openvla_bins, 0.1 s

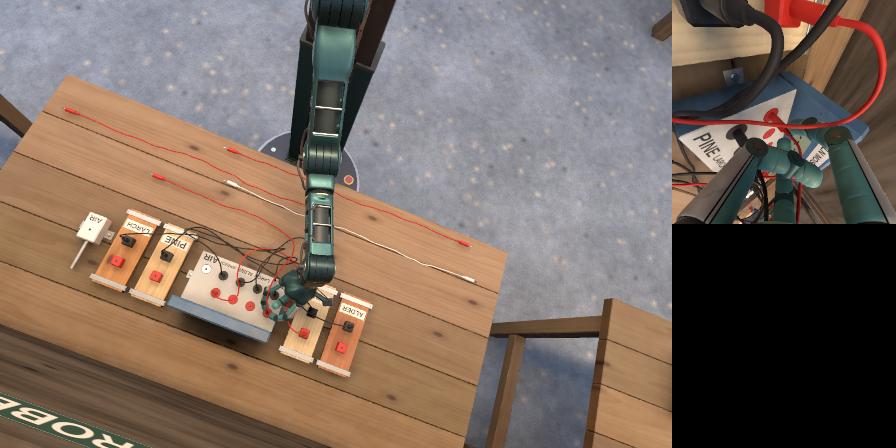R -168 225 1070, -68 61 42, -38 20 -90, 25, tips 0 29 107, 14 8 152, -14 8 153. Base. Camera 1194, 16 -27 -95

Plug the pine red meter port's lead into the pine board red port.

138 119 119 127 127 127 42 128 128 128 128 128 128 128 128 128 128 128 128
